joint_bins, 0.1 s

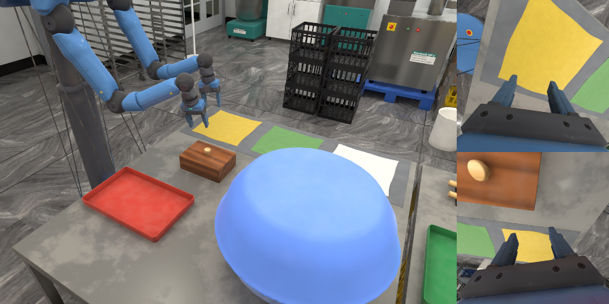R joints -7 21 95 14 -107 -79, 573 -107 144, 13 24 -96, -99 1 -13, 63. L joints -14 23 93 -2 -109 -77, 572 104 140, 14 0 -99, 99 0 14, 63. Torso joints 770. Base. Camera 996 -1248 846, -20 79 -58, 97 25 1

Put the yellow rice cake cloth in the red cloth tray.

128 128 127 128 128 128 170 128 128 127 128 128 128 171 128 133 153 122
